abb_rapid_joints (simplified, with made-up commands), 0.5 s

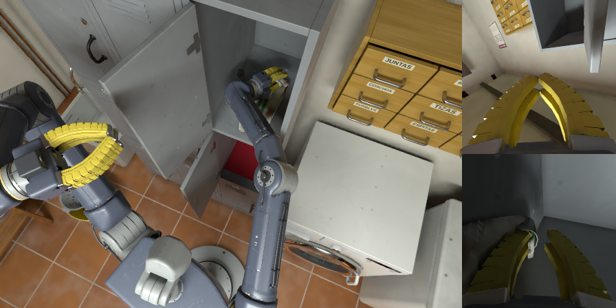R joints 111 -21 -120 50 -147 83 -16, 831 174 1266, 91 -22 -34, 33 -10 94, 24. L joints 158 45 -49 115 134 -117 -85, 193 178 1763, 90 -43 3, 42 89 17, 0. Camera 131 -128 2229, 31 25 -92, 60 -80 -1
T_ROB_R: MoveAbsJ [111.2,-20.5,-120.2,49.7,-146.5,83.1,-15.7], v10, fine, tool0;
T_ROB_R: g_MoveTo 23.8;
T_ROB_L: MoveAbsJ [158.3,45.0,-49.2,114.6,134.2,-116.8,-84.5], v10, fine, tool0;
T_ROB_L: g_MoveTo 0.0;

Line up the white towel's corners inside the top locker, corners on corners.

T_ROB_R: MoveAbsJ [112.6,-20.2,-116.9,47.8,-144.6,83.2,-14.4], v60, fine, tool0;
T_ROB_R: g_MoveTo 30.3;
T_ROB_L: g_MoveTo 0.3;
